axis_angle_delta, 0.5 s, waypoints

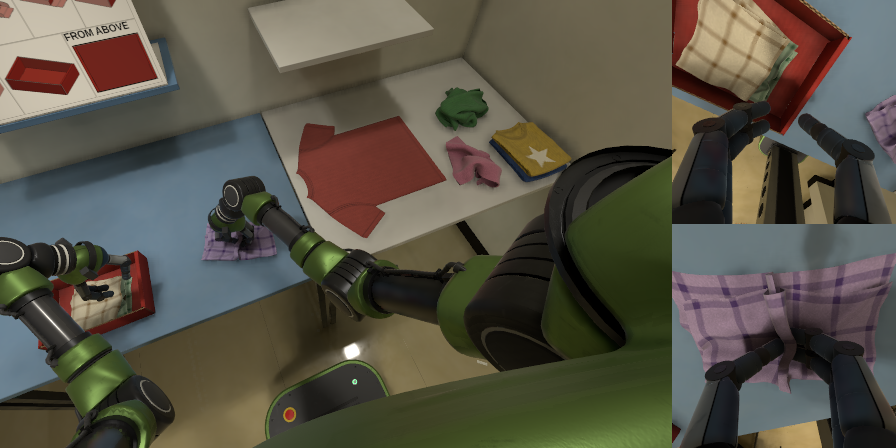R 597 56 13, 0 0 -100, -28 -96 0, 0, tips 0 -7 140, 12 10 143, -12 10 143. L 546 343 117, -1 0 -100, 40 -92 0, 31, tips 0 25 146, 12 -23 146, -12 -23 146. Base. Camera 95 -26 842, 46 -21 -86, -41 -91 0

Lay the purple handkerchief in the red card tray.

right position: 0.0 0.0 -0.2; gripper: 1.4; thumb: 0.0 -0.8 0.4; index: 0.0 0.4 0.3; middle: 0.0 0.4 0.3
left position: 0.1 0.0 0.0; gripper: 3.2; thumb: 0.0 0.1 0.0; index: 0.0 0.1 -0.1; middle: 0.0 0.0 0.0
base: 0.0 0.0 0.0
